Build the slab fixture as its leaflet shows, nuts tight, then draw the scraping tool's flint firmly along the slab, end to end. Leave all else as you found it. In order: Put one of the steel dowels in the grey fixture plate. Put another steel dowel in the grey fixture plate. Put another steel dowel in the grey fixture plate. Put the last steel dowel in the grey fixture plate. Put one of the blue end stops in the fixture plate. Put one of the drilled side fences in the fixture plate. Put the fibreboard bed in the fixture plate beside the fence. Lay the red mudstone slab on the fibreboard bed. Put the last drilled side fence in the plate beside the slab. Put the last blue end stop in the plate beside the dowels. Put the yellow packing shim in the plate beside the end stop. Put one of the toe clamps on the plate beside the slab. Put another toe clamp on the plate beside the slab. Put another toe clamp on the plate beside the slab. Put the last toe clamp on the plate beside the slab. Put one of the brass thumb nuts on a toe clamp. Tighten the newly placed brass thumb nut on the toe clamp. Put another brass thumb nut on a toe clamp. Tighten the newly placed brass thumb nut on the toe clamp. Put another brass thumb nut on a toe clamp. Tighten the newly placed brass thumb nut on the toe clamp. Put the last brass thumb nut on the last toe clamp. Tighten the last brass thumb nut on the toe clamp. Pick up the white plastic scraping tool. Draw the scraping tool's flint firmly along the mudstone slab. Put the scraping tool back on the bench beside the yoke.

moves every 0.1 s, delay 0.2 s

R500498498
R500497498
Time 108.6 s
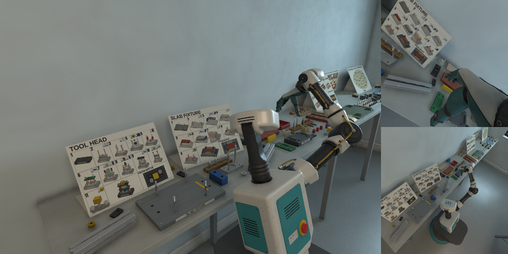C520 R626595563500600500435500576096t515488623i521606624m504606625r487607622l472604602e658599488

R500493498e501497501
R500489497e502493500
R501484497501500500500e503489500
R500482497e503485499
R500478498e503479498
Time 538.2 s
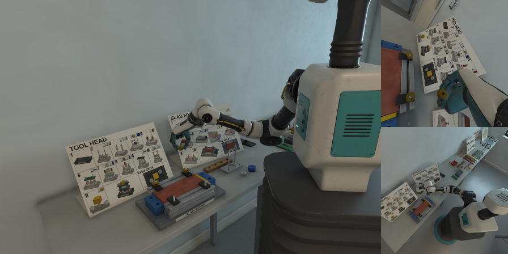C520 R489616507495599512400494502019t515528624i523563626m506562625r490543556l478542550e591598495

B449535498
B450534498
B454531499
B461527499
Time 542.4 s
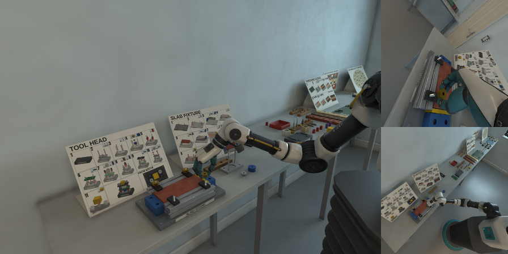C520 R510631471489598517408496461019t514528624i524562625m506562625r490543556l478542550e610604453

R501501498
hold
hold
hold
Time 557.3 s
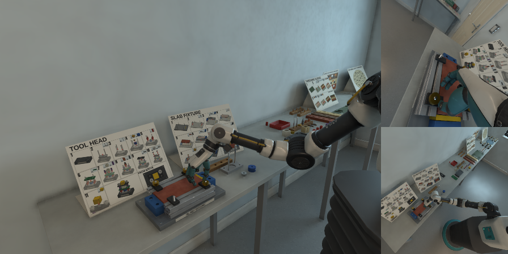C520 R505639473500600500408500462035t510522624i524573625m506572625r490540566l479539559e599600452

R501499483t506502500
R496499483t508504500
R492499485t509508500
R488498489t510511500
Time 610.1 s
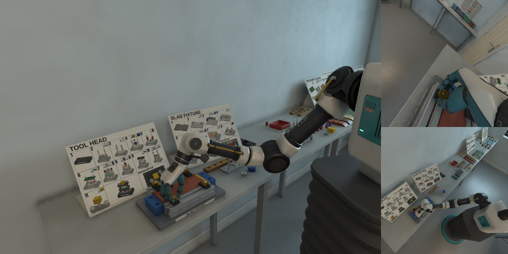C520 R479639446500600500420500440018t515529624i524560625m506564626r490540561l479539555e575604454

R502498499500519500500
R502498499500519500500
R502498499501519500500t503529489i497487495m499484493r499501499l500501498
R502498499501519500500t504532487i497485495m499482492
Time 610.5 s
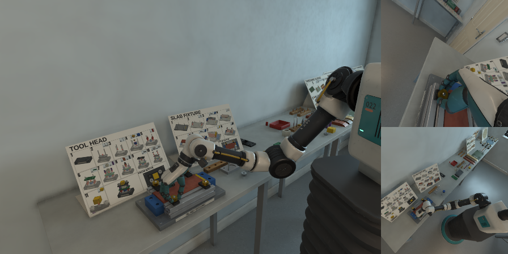C520 R479639446500600500407500463018t515529624i524560625m507564626r491541558l479541553e579607449

R502498499500519500500t504535485i497483494m499480491r499501499
R502498499500519500500t505536484i497482493m499479490r500502499
R502498499500519500500
R502498499501519500500
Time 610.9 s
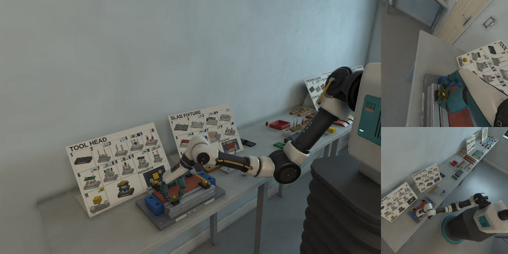C520 R479639446500600500401500489018t515530624i524560625m507565626r490542557l478542551e581609444

R502498499501519499500
R502498499501519499500
R502498499500515500500
R502498499500510500500
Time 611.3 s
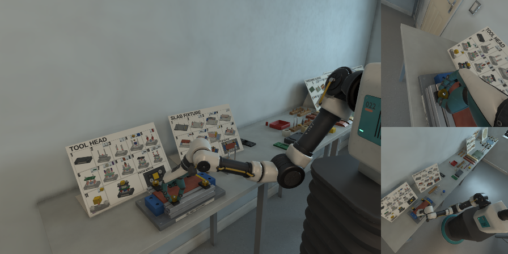C520 R479639446499600500401499515017t513530624i525560625m507565626r490543556l478542551e581610438

R502498500500507500500t509536483m498478489
R501498499500499500500
hold
hold
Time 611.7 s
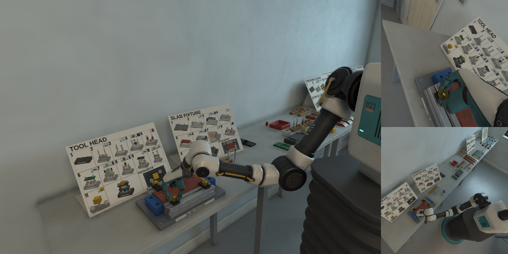C520 R479639446499600500405499530017t512530624i525560625m507565626r490543556l478542551e581610434

hold
hold
R502498501500505499500
R502498502501510499500t509536484i496482492
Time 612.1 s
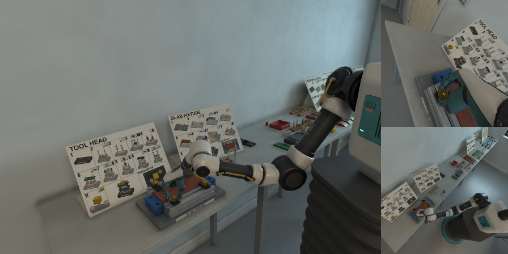C520 R479639446499600500404499527017t513530624i525560625m506565626r490543556l478542551e581610435

R502498502501513499500
R502498501501513499500
R502498501500513500500
R502498501500513500500
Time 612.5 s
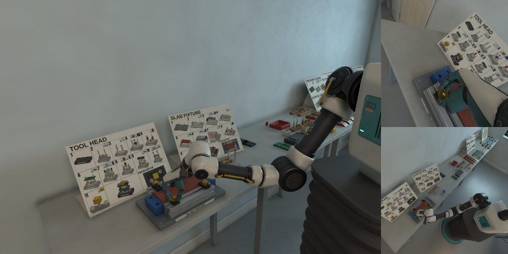C520 R479639446500600500408500539017t514530624i525560625m506564626r490543556l478542551e580609433

R502498501500513500500
R502498501501513500500
R502498501501509500500
Rt510536483i495481491m499479490
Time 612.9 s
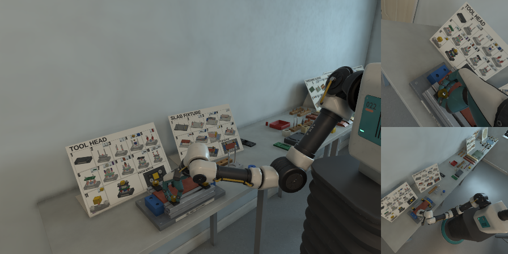C520 R479639446500600500416500554017t514530624i526559625m506564625r490543556l478542551e579608430

hold
hold
hold
R502498500500505499500
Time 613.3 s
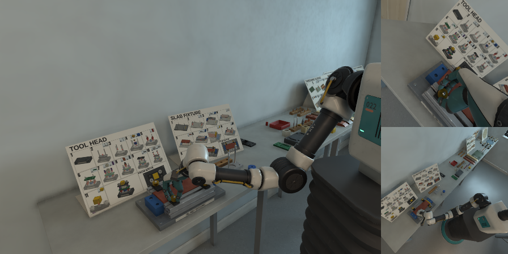C520 R479639446500600500418500558015t514530624i527558625m503562625r490543556l478542551e578608429

R502498500500510499500
R502498500501513500500t510536483i492480491m502482491
R502498500501513500500
R502498501501513500500
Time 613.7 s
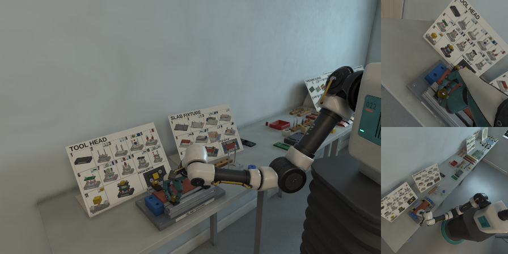C520 R479639446500600500423500564015t514530624i528559625m503562625r490543556l478542551e577607428

R504498502500513500500i498479491
R505498502500510499500
Rt500530486m503480490
R505498502501502499500t497528487i497480491
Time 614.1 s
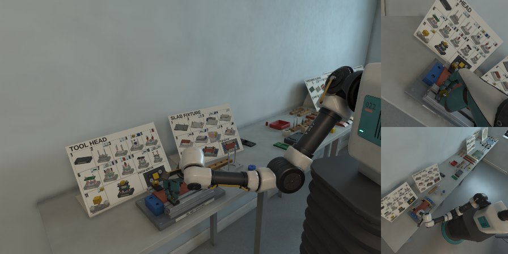C520 R478639446499600500435500576011t524535623i523560625m502562625r490543556l478542551e575605426

hold
Rt495529487
R503498500500500500500i500481492m502479489
hold
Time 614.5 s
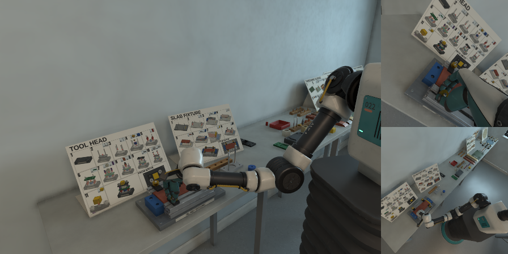C520 R478639445499600500435500576012t522534623i520560625m503563625r490543556l478542551e575605426

Rt496529486m504479489
Rt495529486m506478488
hold
Rt496521491i496490495m505482491
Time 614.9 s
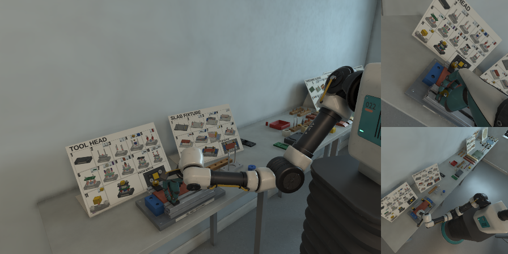C520 R478639445499600500435500576008t521535623i525555624m499562625r490543556l478542551e575605426

Rt498507498i498497499m497494498
R503498499t499500500i500501500m494500500
Rt499498500i501503500m494502500
Rt499495500i501506500m497504499
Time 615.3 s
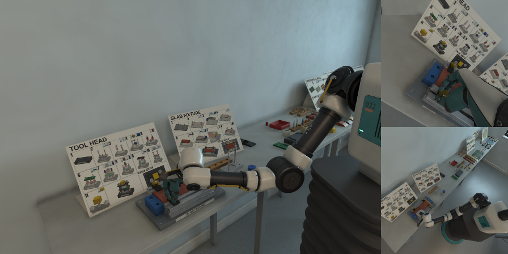C520 R478639445499600500435500576012t522533624i524556624m503563626r490543556l478542551e574605426

Rt496488500i501515500m501511499r500500503l500499501
Rt495489501i499517501m505509500r500499504l500498505
Rt495493501i498514501m505504501r500498507l500499504
Rt497498500i498503501m505499500r500499504l501499506
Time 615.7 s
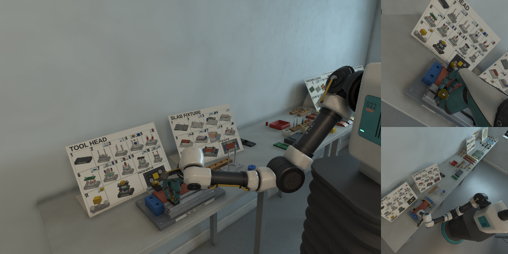C520 R479639446499600500435500576029t520525624i526566624m499571625r490543557l478541551e574605426

Rr500500503
Rt499501500i500497500r500500502l501499504
Rm501500500r500500502l500500502
Ri500499500
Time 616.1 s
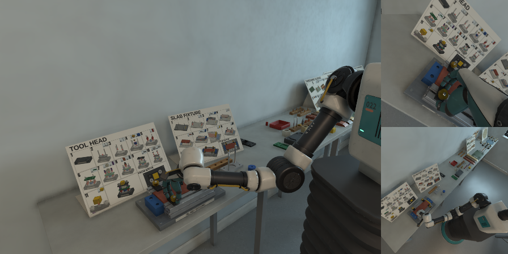C520 R479639446500600500435500576037t516521624i524573625m505572625r490542563l479539558e574605426

Rr500499501
Rr500499501
hold
Rr500499501
hold
R500499501500501500500
R499499502
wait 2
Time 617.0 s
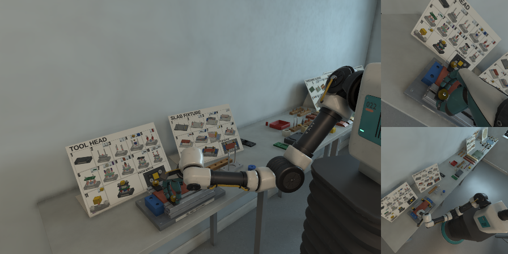C520 R478639446500600500436500577036t515521625i524572625m506572625r490540566l478539559e574605426

hold
R506482503t500494500i500506500m500506500
R512468508499500502500
R521463519497499505500
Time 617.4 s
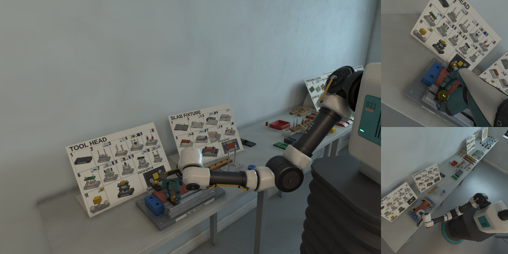C520 R479638447500600500436500577038t515521625i524573625m506573625r490540566l478539559e574605426

R530471528494499507500
R536476534493498509500
R538478535492498510500
R537480534492498509500
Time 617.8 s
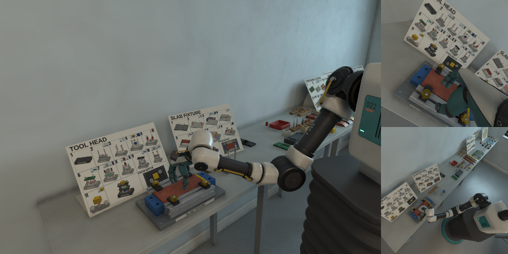C520 R486627455493600494435500576047t515516625i524578625m506578625r490540566l478539559e579608432

R536480534492498509500
R532482531493498508500
R529484527494498508500
R521488518496499505500
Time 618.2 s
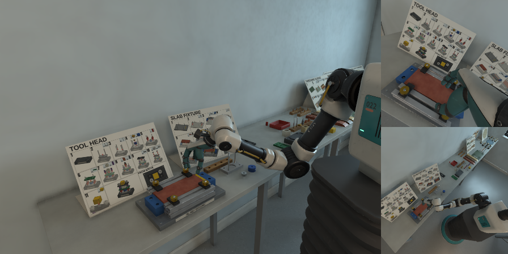C520 R499620469480597483433500574047t515516625i524578625m506578625r490540566l478539559e594612457

R511493507
R502497500499500500500
hold
hold
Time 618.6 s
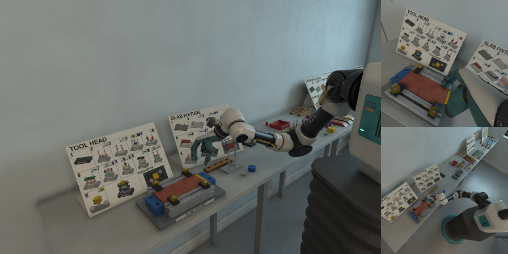C520 R506616476475594478432500573047t515516625i524578625m506578625r490540566l478539559e607604483

hold
hold
hold
R499499499
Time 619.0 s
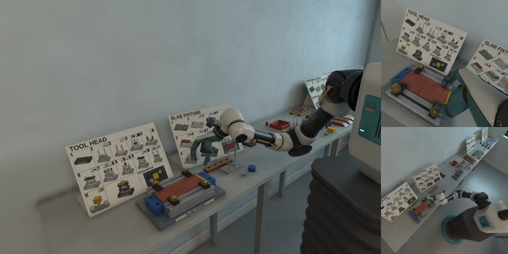C520 R506616476476594477432500573047t515516625i524578625m506578625r490540566l478539559e607604483

hold
hold
hold
hold
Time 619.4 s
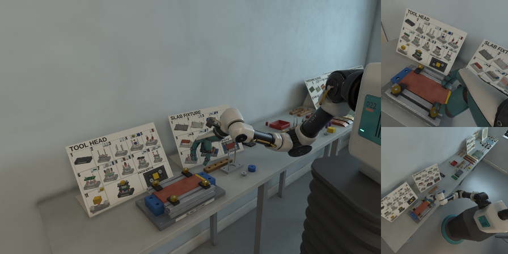C520 R505616476475594477432500573047t515516625i524578625m506578625r490540566l478539559e607604483

hold
B498497499
B496493498
B494489496
B492486494
B490482493
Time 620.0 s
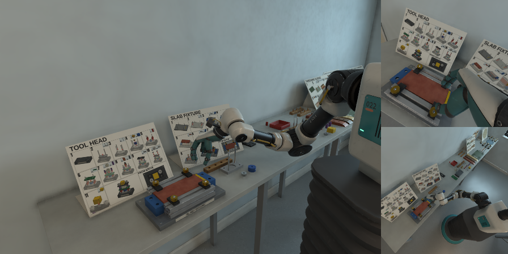C520 R506616477476594478432500574047t515516625i524578625m506578625r490540566l478539559e608604484

B488479492
B486476491
B485473490
B483471489
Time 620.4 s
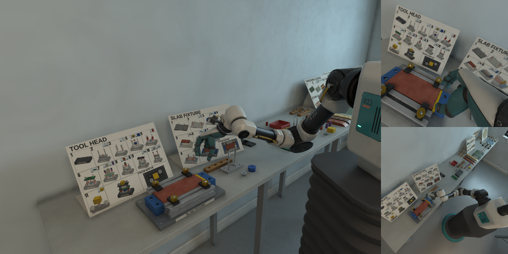C520 R511616488475594478434500575047t515516625i524578625m506578625r490540566l478539559e613603493

B481468487
B480466486
B480464486
B479463486
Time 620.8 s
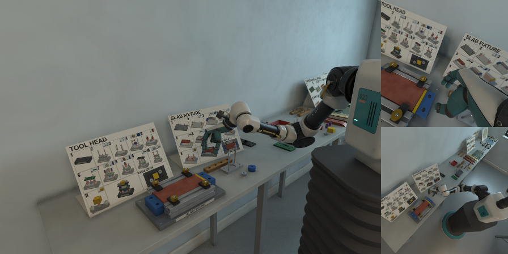C520 R521616506474594479437500577047t515516625i524578625m506578625r490540566l478539559e624603509

B477461485
B477461484
B476460484
B476459484
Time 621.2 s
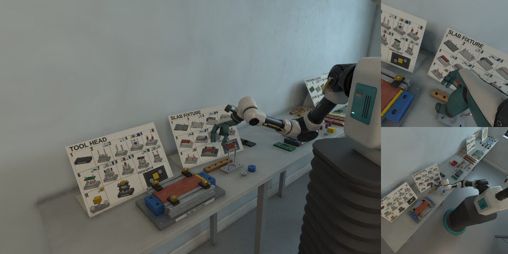C520 R531616525474594480439500580047t515516625i524578625m506578625r490540566l478539559e633604522

B477460485
B477460485
B477460485
B478462485
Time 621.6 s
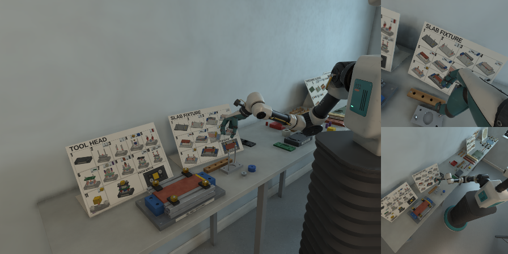C520 R546616547472594481443500582047t515516625i524578625m506578625r490540566l478539559e647604539

R500498499 B479464485
B480465486
B481467487
B482470488
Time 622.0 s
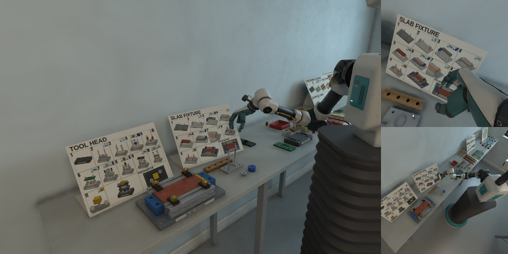C520 R560616567472594482447500585047t515516625i524578625m506578625r490540566l478539559e661604555

B484472489
B486475491
B487477492
B489481493
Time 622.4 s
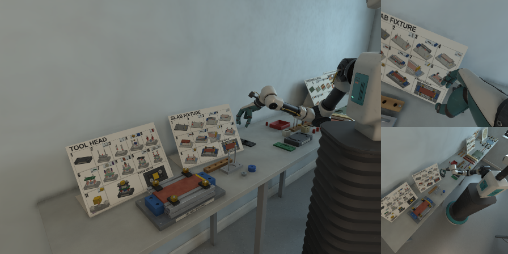C520 R572616583471594483450500586047t515516625i524578625m506578625r490540566l478539559e672604567

B491485494
B493488495
B495491496
hold
